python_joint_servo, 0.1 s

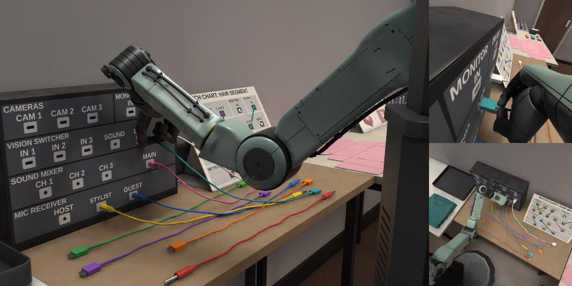R joints -70 39 84 -45 -106 95, 453 565 953, 26 31 -92, 80 -60 2, 0, tips 20 45 127, 25 62 130, 9 54 76, -13 52 68. Torso joints 580. Base. Camera -598 242 1205, 96 15 -22, 16 -99 0
arm.servo_j([-1.215, 0.676, 1.459, -0.789, -1.848, 1.651])
arm.gripper.move(0.000)
arm.move_thumb(0.020, 0.045, 0.127)
arm.move_index(0.025, 0.062, 0.130)
arm.move_middle(0.009, 0.054, 0.076)
arm.move_ring(-0.013, 0.052, 0.068)
torso.move(0.580)
base.move(0.000, 0.000, 0.000)

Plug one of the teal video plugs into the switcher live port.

arm.servo_j([-1.216, 0.675, 1.465, -0.792, -1.854, 1.649])
arm.move_thumb(0.023, 0.038, 0.129)
arm.move_index(0.024, 0.075, 0.130)
arm.move_middle(0.008, 0.054, 0.083)
arm.move_ring(-0.013, 0.049, 0.077)
base.move(0.000, 0.000, 0.001)
